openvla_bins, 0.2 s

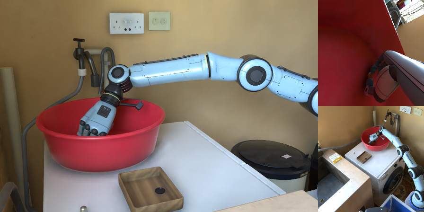R -214 150 929, -40 87 29, -8 28 -96, 9, tips 21 36 128, 22 73 130, 7 52 77, -12 50 69, -26 49 62. Camera 422, 1 -96 -29

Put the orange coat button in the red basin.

128 128 128 128 128 128 15 128 126 128 128 129 128 128 128 128 128 128 128 128 128 128
